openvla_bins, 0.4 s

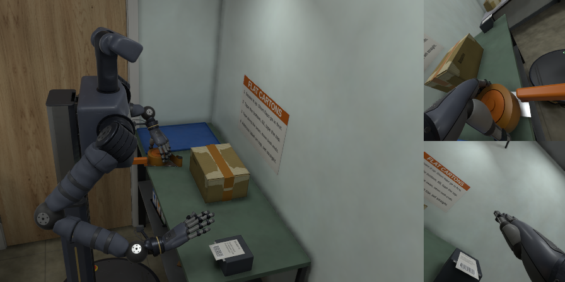R -44 334 1384, 77 33 55, 54 -80 -26, 29, tips 56 104 74, 27 143 97, 4 153 102, -18 145 98, -40 123 85. L -283 73 2058, -8 86 50, -68 -42 61, 96, tips 15 12 123, 21 -111 121, 4 -108 125, -12 -104 121, -28 -102 104. Base. Camera 1153, 8 -86 -50

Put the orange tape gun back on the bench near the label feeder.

128 128 128 128 128 128 77 128 128 128 128 128 128 128 128 128 128 128 128 128 128 128 128 123 125 128 128 128 244 127 129 128 128 129 128 128 129 128 128 132 129 128 128 128 128 128 128
